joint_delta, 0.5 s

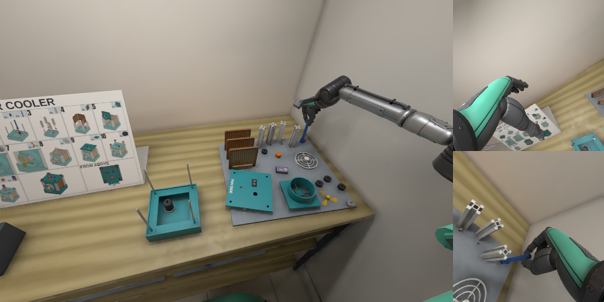R joints 72 59 -74 67 57 -50 16, 622 -495 123, -2 -26 -97, 100 -7 0, 0, tips 15 35 124, 16 57 126, 7 44 70, -10 40 62, -21 39 56. L joints 114 8 -51 53 54 -106 33, 580 69 566, 0 0 -100, -100 0 0, 96, tips 15 12 123, 21 -106 124, 4 -106 125, -13 -107 122, -28 -104 102. Torso joints 310. Base. Head -14 41. Camera 109 -20 549, 69 -18 -70, -23 -97 1

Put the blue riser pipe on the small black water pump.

R514506509509507478489499t501508498i501492498m500500495r500501496l500502497 B500500500 E500500
